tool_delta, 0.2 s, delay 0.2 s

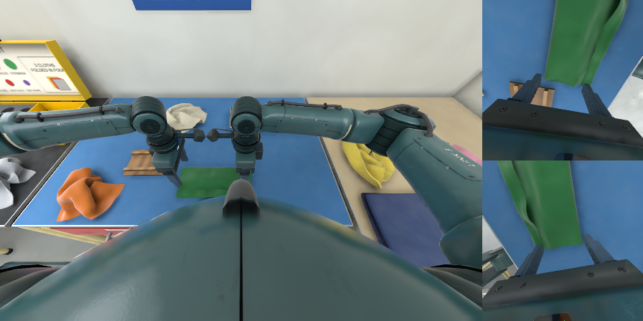R 10 424 267, -1 100 -1, 1 1 100, 80. L -187 423 268, 0 100 1, 0 1 -100, 80. Base. Head 0 54. Camera 1275, 0 81 58, 100 0 0

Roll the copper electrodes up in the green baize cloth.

R506483500500500500470 L505518500500500500470 B500500500
